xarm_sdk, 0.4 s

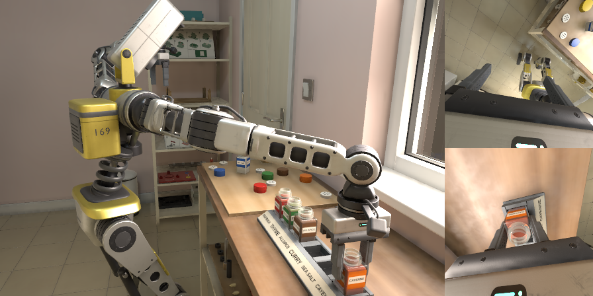R 180 -764 67, 0 0 -100, -92 39 0, 44. L 280 259 360, 0 0 -100, 0 -100 0, 110. Base. Camera -340 -1083 452, 56 79 -25, 82 -58 0
right.set_servo_cartesian([179.7, -763.7, 67.0, -179.8, 0.1, -113.0])
right.set_gripper_position(337)
left.set_servo_cartesian([280.2, 259.4, 360.0, 180.0, -0.1, 0.0])
left.set_gripper_position(850)
base.move(0.0, 0.0, 0.0)

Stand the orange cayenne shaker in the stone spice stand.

right.set_servo_cartesian([178.8, -763.4, 66.0, -179.8, 0.1, -113.0])
right.set_gripper_position(445)
